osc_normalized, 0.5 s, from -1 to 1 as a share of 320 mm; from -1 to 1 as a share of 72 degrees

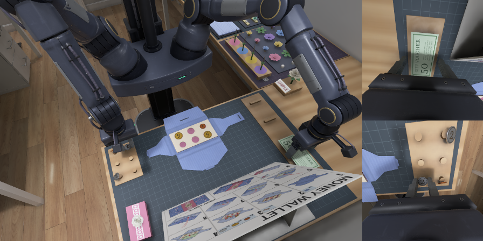R 380 -246 25, 0 0 -100, 0 -100 0, 26. L 649 302 39, 0 0 -100, -2 -100 0, 85. Base. Camera 799 -152 694, -54 16 -82, 38 92 -7

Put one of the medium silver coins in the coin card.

[0.011, 0.036, 0.068, 0.000, 0.002, 0.000, 0.60, 0.000, 0.000, 0.000, 0.000, 0.000, 0.000, -0.54, 0.000, 0.000, 0.000]
